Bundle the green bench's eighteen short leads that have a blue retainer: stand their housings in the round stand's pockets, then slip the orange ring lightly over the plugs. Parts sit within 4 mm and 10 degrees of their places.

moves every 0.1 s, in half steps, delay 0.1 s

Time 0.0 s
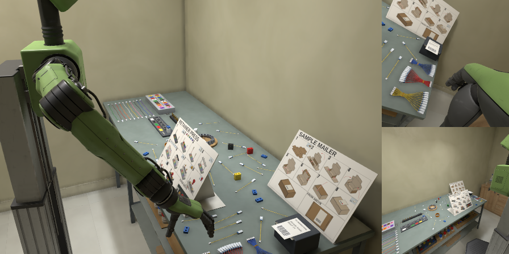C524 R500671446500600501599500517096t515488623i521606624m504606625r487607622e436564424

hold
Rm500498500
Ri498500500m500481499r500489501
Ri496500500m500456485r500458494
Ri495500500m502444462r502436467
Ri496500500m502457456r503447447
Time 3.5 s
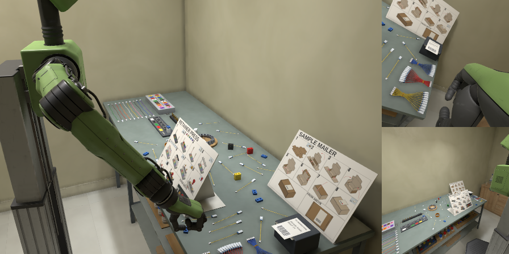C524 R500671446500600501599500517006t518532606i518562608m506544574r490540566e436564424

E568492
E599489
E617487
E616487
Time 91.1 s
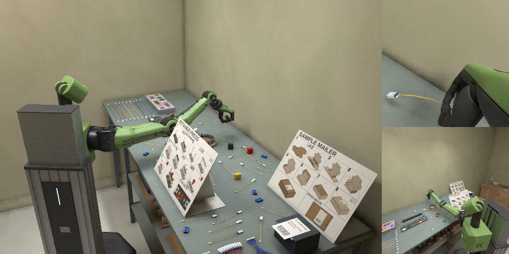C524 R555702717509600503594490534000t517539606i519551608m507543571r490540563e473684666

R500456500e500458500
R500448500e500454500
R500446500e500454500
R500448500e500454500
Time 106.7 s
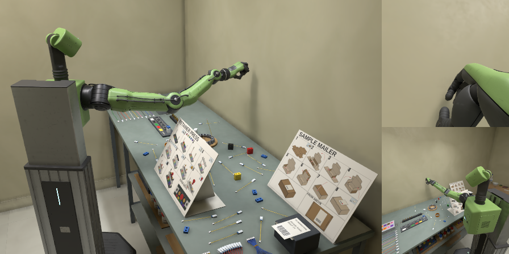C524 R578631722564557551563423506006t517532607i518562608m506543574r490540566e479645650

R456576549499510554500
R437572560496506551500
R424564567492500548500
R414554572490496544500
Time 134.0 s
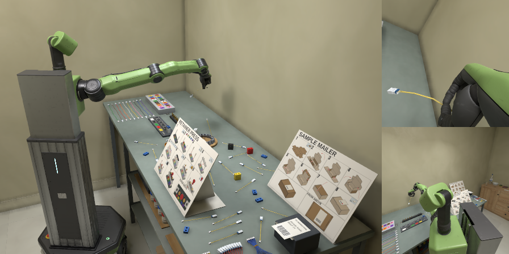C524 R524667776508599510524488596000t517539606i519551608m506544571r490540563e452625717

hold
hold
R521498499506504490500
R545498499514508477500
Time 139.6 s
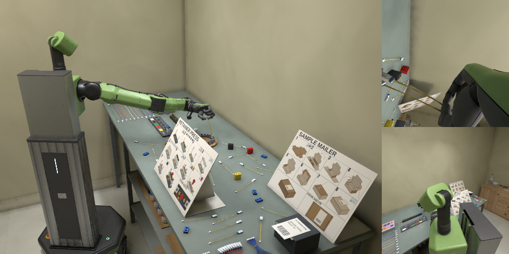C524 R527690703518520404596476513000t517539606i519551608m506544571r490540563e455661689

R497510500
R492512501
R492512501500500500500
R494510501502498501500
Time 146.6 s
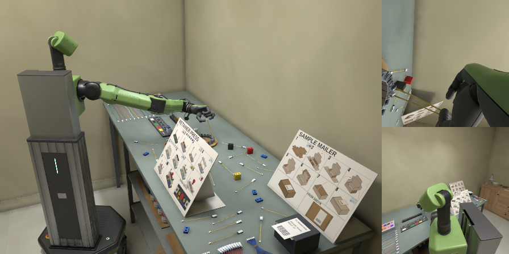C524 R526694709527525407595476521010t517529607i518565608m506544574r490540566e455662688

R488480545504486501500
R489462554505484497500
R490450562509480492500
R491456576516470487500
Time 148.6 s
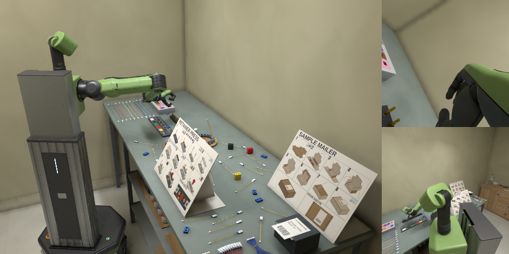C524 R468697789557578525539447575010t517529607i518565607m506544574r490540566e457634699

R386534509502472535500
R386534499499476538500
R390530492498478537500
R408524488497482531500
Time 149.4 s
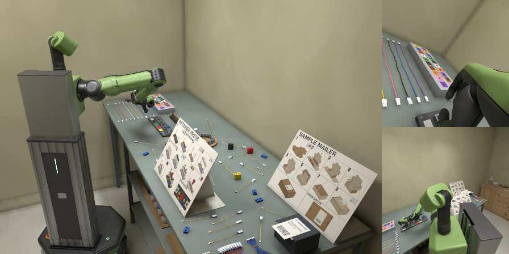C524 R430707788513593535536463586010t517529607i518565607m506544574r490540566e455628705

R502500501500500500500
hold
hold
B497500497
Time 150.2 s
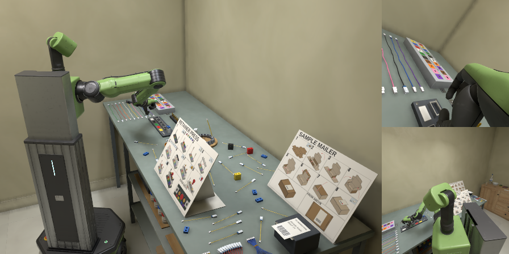C524 R435708777514593533540464584010t517529607i518565608m506544574r490540566e455628696

R500496493 B442503450
B439503448
B441503450
B447502455
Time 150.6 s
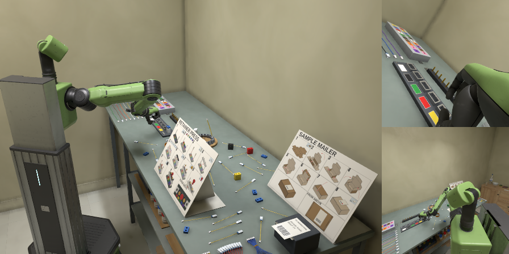C524 R445708734519593532552463577010t517529607i518565607m506544574r490540566e453629652

B456502463
B468501474
R499502506 B482501485
hold
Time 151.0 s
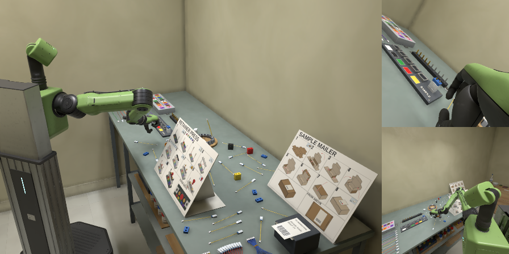C524 R447707705522593530559463571010t517529607i518565607m506544574r490540566e447629619

hold
hold
hold
hold
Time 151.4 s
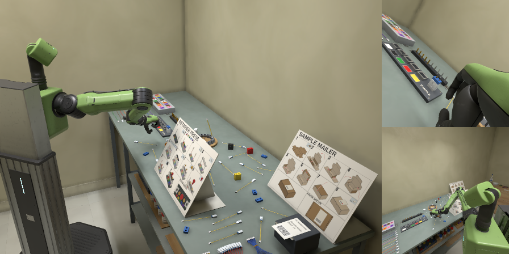C524 R447708705522593529559464572010t517529607i518565608m506544574r490540566e447628618

hold
hold
Rt500502500i500498500
Rt500502499i500499500m500500499r500500499
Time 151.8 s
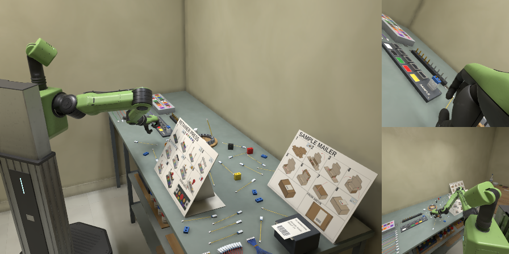C524 R447707705522593529559463572010t517529607i518565608m506544574r490540566e447628618

Rt500502500i500498500m500500501r500500501
Rt500501499m500500499r500500499
Rt500501500m500500501r500500501
Ri500499500m500500499r500500499
Rt500499500m500500501r500500501
Rt501500500i500498500m500500499r500500499
Ri500499500m500500501r500500501
R501504498
R500524489492494499500
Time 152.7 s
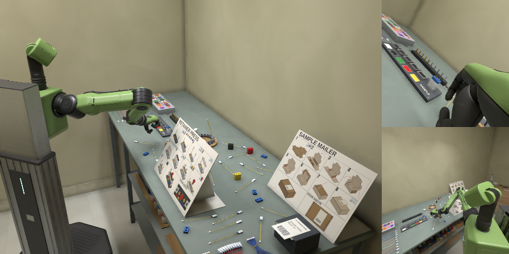C524 R447707705522593529559463572007t517531606i518562608m506543574r490540565e447628618

R501548481483486499500
R500564478478478502500
R501570481478474506500
R502564490481470514500
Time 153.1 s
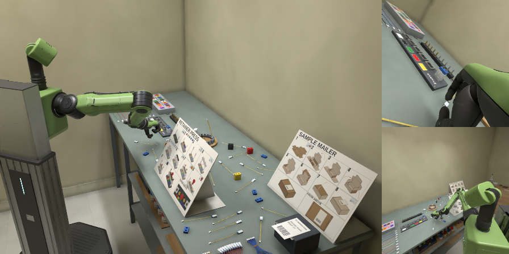C524 R447714702521595523554469578006t518532606i518562608m506543574r490540566e447632616

R501552498485470520500
R501536503488474519500
R501524503489478515500
R501516503488484512500
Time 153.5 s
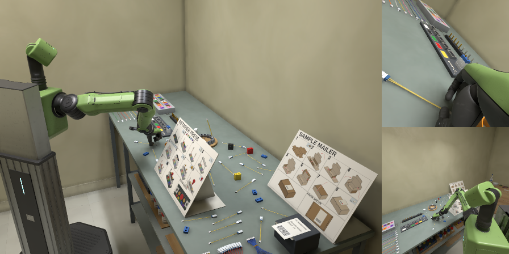C524 R447728699505599513536486592006t518532606i518562608m506543574r490540566e447631620

R499512502490490509500
R499508502493494506500
hold
R501504498i500501500
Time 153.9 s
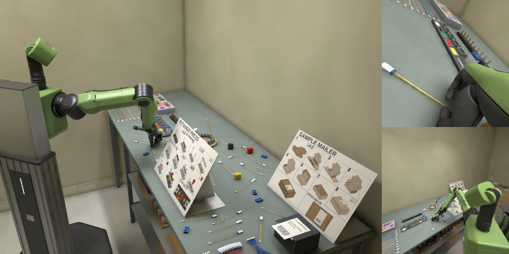C524 R447730699497600506529495596006t518532605i518562607m506543574r490540566e447627627

Rt500499502
Rt500503502i501497501
R502502501501502498500t500504502i500496501
R502500501503502499500t500504501
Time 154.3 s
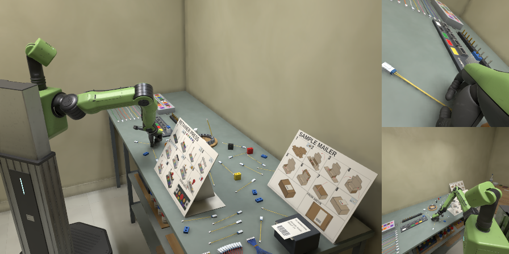C524 R447730699496600506528496596006t518532605i518562607m506543574r490540566e447627627

R503500499i500495500
Ri501495500
Rt500501501i501495500
Rt500501501i501495500
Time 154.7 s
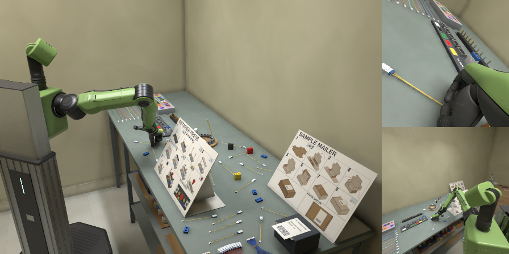C524 R447730700497600507529495596000t518537606i519556608m506543574r490540566e447627626

Rt500502501
Rt500503500
Rt500504500
hold
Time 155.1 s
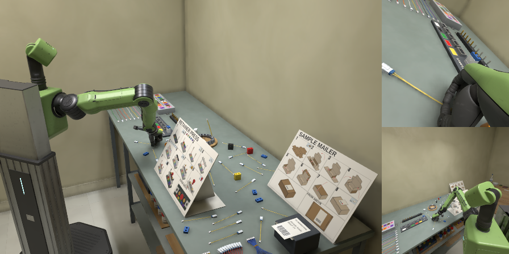C524 R447730700497600507529495596000t518538606i520552608m506543574r490540566e447627626

Rt500500499i500498499m500500499r500500499
Rm500500498r500500498
Rm500500497r500500497
Rm500500497
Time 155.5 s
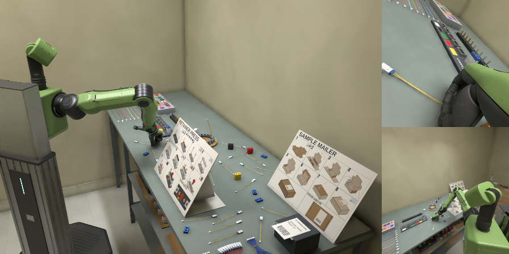C524 R447730700497600507529494596000t518539606i519551608m506543574r490540565e447627626

hold
hold
R498494499507506494500
R498486499511512489500
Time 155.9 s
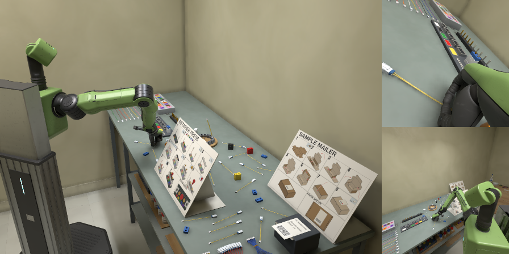C524 R447730700497600507529494596000t518538606i519551607m507543571r490540563e447627626

R499480497512516488500
R498478499510518487500
R497470501511524483500
R498458499512528481500
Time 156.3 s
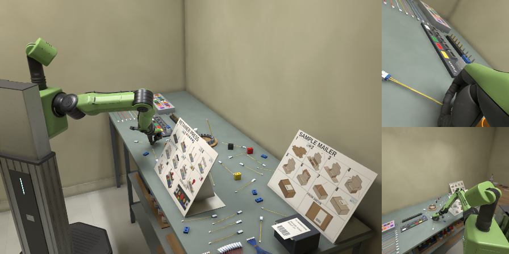C524 R448727699505599514537486592000t518538606i519551607m507543571r490540563e447631619

R497440497515532480500
R496424498517532479500
R496410505520526478500
R504400512521518476500
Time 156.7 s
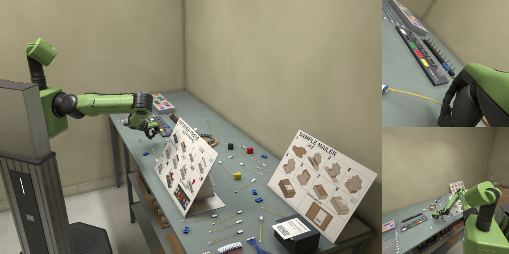C524 R448714700524595521554468578000t518538606i519551607m507543571r490540563e447633615

R526400520515508469500
R552410520505502463500
R578432500494512458500e495534470
R594454472486524462500e494562467
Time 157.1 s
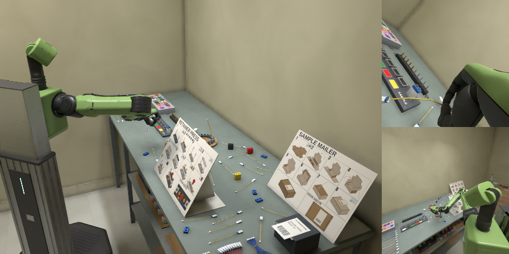C524 R453694703546584528551449570000t518538606i519551607m507543571r490540563e446635610

R595472449479534467500e490580466
R590482435475538472500e494548482
R579488429473540476500e497518497
R569488429474540480500e500504500
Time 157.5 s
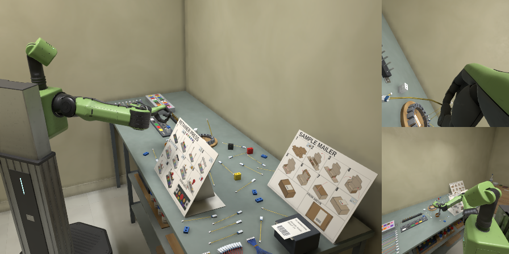C524 R471687695567574508552446567000t518538606i519551607m507543571r490540563e444648604

R555488436480536485500e499508497
R541488448489530491500e498510499
R524492469493518495500e498510499
Re500500500
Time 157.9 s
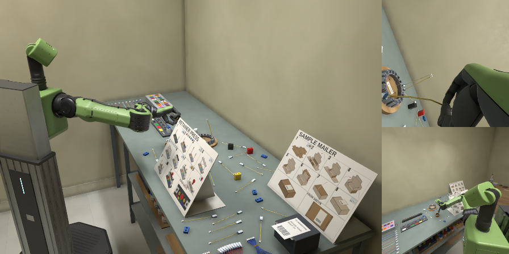C524 R486684679573564475564450558000t518538606i519551607m507543571r490540563e444650604

hold
hold
B501500501
B509500508
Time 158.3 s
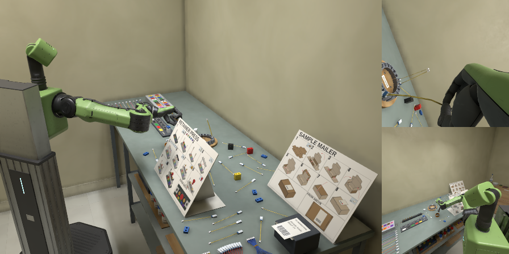C524 R487684677573563472565450557000t518538606i519551607m507543571r490540563e444650604

B522500521
B538501529
R501504512 B549501534
B555501540
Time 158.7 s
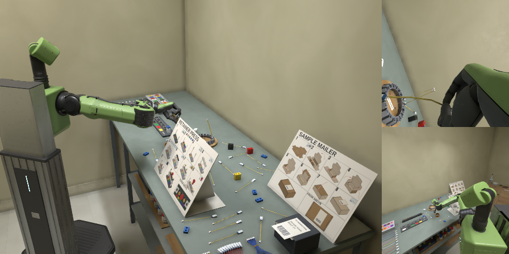C524 R486684693574563477561450561000t518538606i519551607m507543571r490540563e448650622

B555501542
B550500539
B540499531
B526499520
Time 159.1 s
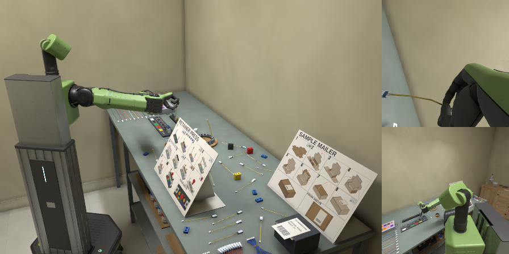C524 R482684738577563487552450569000t518538606i519551607m507543571r490540563e455650662

hold
R499496492
hold
hold
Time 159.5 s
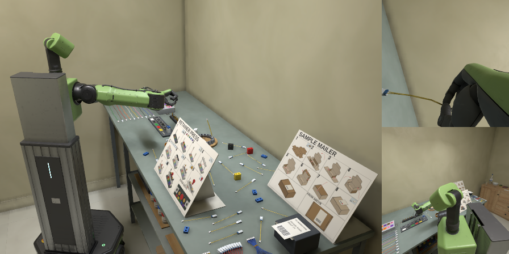C524 R480684754577563490549450571000t518538606i519551607m507543571r490540563e455651672

hold
hold
hold
hold
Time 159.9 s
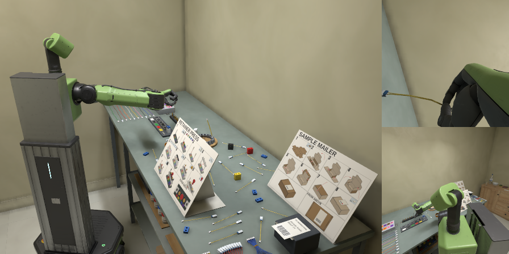C524 R479684755577563491549450571000t518538606i519551607m507543571r490540563e455650672

hold
R503500500498502499500 B500500500
R521500488494508495500
R546498475488518493500
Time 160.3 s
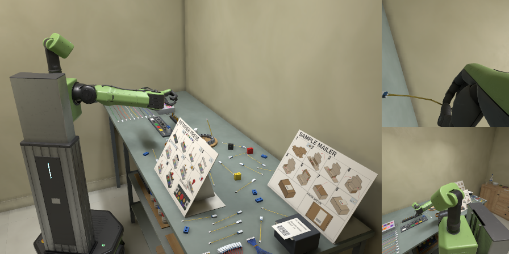C524 R479684754578562490549450571000t518538606i519551607m507543571r490540563e455650673

R568498459482528491500
R581498446476534489500
R584496435473538490500
R580496427472540491500
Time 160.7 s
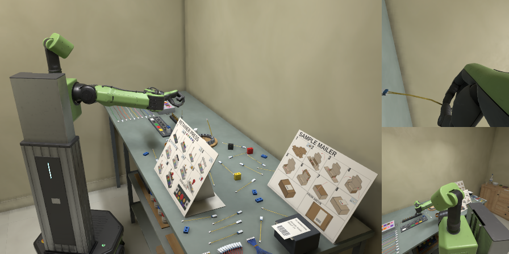C524 R490684747578557473557455568000t518538606i519551607m507543571r490540563e455652672

R570496423469540494500
R560498423471538498500
R546498435477532500500
R531498448482524501500
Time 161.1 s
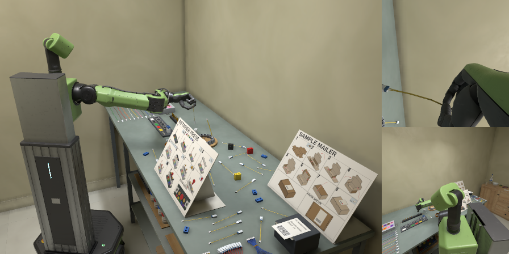C524 R506682731568543440574465558000t518538606i519551607m507543571r490540563e455655672

R516498469490514500500
R504498488496504499500
hold
R499500502
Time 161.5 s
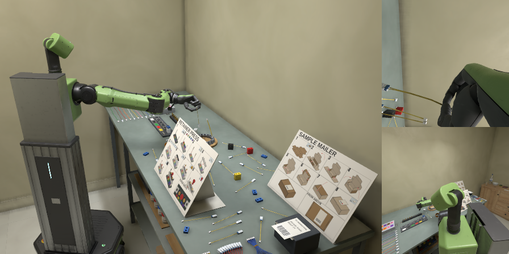C524 R512682721557536426582472550000t518538606i519551607m507543571r490540563e455656672

R502500501
R510502497
R518502493500502500500
R534504485498504499500
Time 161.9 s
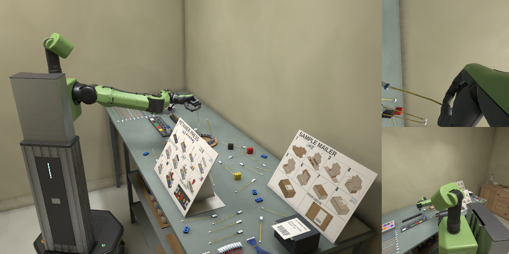C524 R512682721557536426582472550000t518538606i519551607m507543571r490540563e455655672

R547504478498506499500
R556506472498506499500
R558506469498506499500
R552508467498506499500
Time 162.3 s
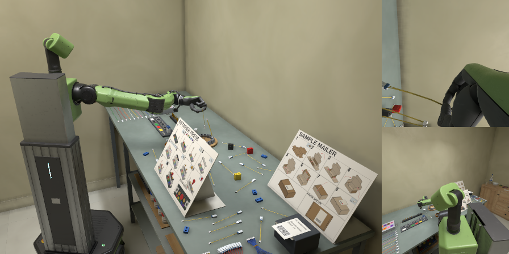C524 R522683716554535424584472547000t518538606i519551607m507543571r490540563e455655672

R541508468498506499500
R526510472496504499500
R514510478494504501500
R504512485494502501500
